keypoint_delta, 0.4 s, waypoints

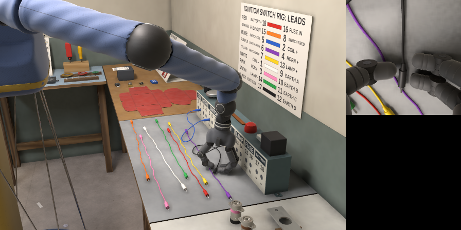R 151 730 1243, -10 99 3, 93 10 -35, 18, tips 0 -21 159, 15 20 160, -15 19 160. Base. Camera 737, -1 37 93, 100 2 0

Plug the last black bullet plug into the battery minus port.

R498504499515501496487498506t500507500i500491500m500491500 B500500500
